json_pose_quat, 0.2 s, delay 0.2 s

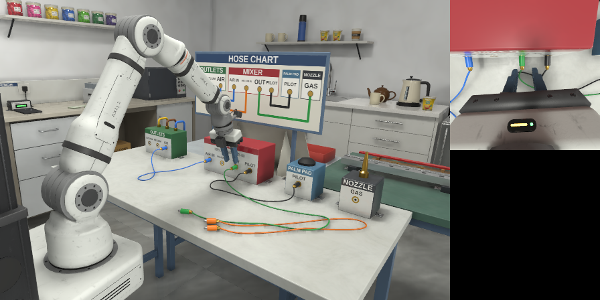R 646 -94 93, 34 -7 -94, -11 -99 3, 30. Base. Camera -392 -636 450, 85 46 -27, 49 -87 2
{"arm": {"position": [0.646, -0.094, 0.093], "rotation": [0.024, 0.983, -0.053, 0.176], "gripper": 0.030}, "base": [0.000, 0.000, 0.000]}

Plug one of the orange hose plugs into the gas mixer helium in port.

{"arm": {"position": [0.583, -0.124, 0.098], "rotation": [0.076, 0.972, 0.142, 0.168]}}
